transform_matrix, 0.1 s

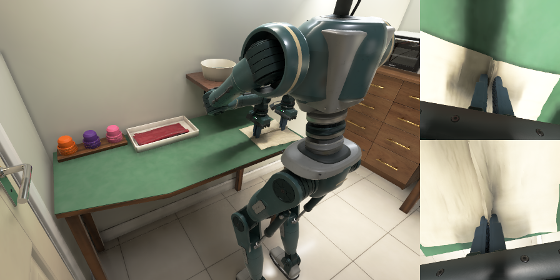R 319 -247 753, 0 1 -100, 100 -5 0, 2. L 330 -71 754, 1 1 -100, 100 -4 1, 9. Base. Camera -374 671 1374, 70 -46 -55, -54 -84 2
right matrix: 0.053 0.999 -0.004 0.319 0.999 -0.053 0.005 -0.247 0.005 -0.005 -1.000 0.753; gripper: 0.002
left matrix: 0.041 0.999 0.012 0.330 0.999 -0.042 0.010 -0.071 0.010 0.012 -1.000 0.754; gripper: 0.009
base: 0.000 0.000 0.000

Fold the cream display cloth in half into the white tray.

right matrix: 0.053 0.999 -0.004 0.318 0.999 -0.053 0.005 -0.247 0.005 -0.005 -1.000 0.751; gripper: 0.003
left matrix: 0.033 0.999 0.012 0.330 0.999 -0.033 0.010 -0.070 0.010 0.012 -1.000 0.751; gripper: 0.006
